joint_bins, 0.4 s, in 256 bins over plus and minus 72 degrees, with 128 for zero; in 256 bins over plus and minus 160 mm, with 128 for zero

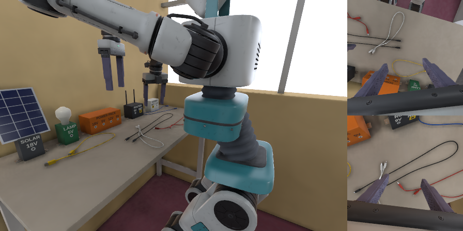R joints 107 34 -106 114 -89 82 107, 430 -138 143, 15 -9 -99, -48 -88 1, 88. L joints 114 32 -94 98 -69 95 -90, 435 119 265, 0 0 -100, -38 92 0, 94. Torso joints 298. Base. Camera -94 585 352, 46 -84 -30, -87 -48 2

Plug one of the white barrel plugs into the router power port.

113 106 123 101 120 120 139 47 131 138 115 132 126 120 188 95 128 128 128 128
